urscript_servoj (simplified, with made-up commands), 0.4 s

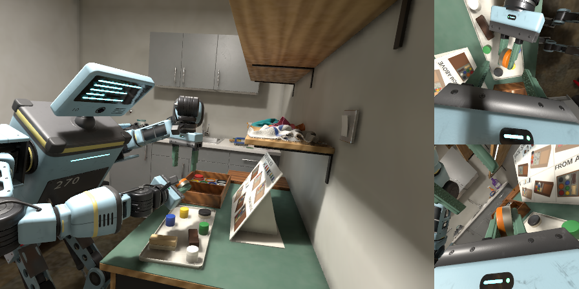R joints 109 30 -84 97 -12 15 -60, 548 89 972, 13 99 1, 86 -11 -50, 22. L joints 146 17 -87 75 -71 105 -36, 548 73 1048, -1 0 -100, -99 13 1, 72. Torso joints 312. Base. Camera 959 -644 1259, -37 92 -15, 92 39 9
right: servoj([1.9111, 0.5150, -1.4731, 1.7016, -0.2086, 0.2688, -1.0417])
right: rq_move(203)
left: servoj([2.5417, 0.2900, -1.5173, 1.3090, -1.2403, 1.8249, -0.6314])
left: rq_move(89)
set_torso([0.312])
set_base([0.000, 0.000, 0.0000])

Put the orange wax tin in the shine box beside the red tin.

right: servoj([1.9938, 0.5181, -1.5864, 1.7029, 0.1380, 0.2623, -0.5216])
right: rq_move(255)
left: servoj([2.5410, 0.2995, -1.5509, 1.3341, -1.2305, 1.7893, -0.6272])
set_torso([0.313])
